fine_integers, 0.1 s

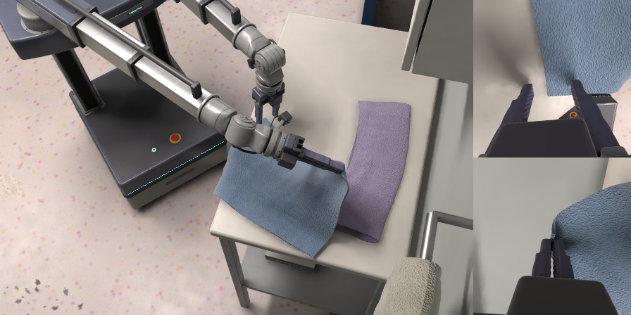R 974 231 997, 72 63 -29, -21 -19 -96, 3. L 666 226 828, 1 -9 -100, 8 -99 9, 46. Camera 1419 -190 2105, -47 19 -86, 51 86 -9
97385,23124,99690,-17359,7819,-5890,280,66617,22582,82809,30492,1162,83,4584

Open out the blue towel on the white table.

97396,23081,99455,-17358,7819,-5893,0,66670,22606,82582,30495,1169,69,4550
